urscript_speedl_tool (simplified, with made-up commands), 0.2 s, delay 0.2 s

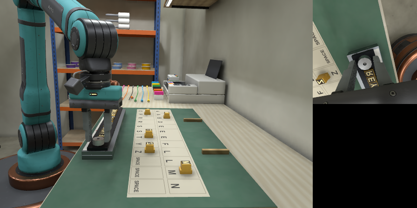R -134 200 517, 1 100 0, -100 1 4, 34. Camera 263, 1 22 98, 100 -3 0

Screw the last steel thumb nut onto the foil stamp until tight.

speedl(in_tool([0.000, 0.000, 0.002, 0.00, 0.00, -0.05]), a=5)
rq_move(178)
